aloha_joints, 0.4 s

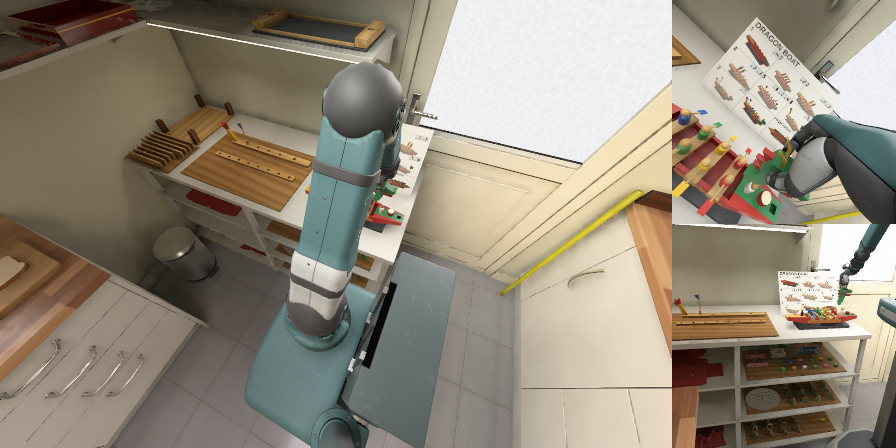R joints 90 23 121 -1 0, 78 -519 1037, 0 0 -100, 1 -100 0, 11, tips 16 29 124, 16 64 125, 7 45 62. Torso joints 730. Base. Head -65 55. Camera -31 107 1670, 24 -52 -82, -91 -42 0
[1.563, 0.402, 2.114, -0.022, 0.000, 0.11, 0.016, 0.029, 0.124, 0.016, 0.064, 0.125, 0.007, 0.045, 0.062, 0.730, 0.000, 0.000, 0.000, -1.134, 0.961]

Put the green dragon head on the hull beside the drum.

[1.562, 0.402, 2.114, -0.022, 0.001, 0.00, 0.018, 0.045, 0.119, 0.017, 0.048, 0.120, 0.007, 0.045, 0.062, 0.730, -0.064, 0.000, 0.001, -1.134, 0.961]
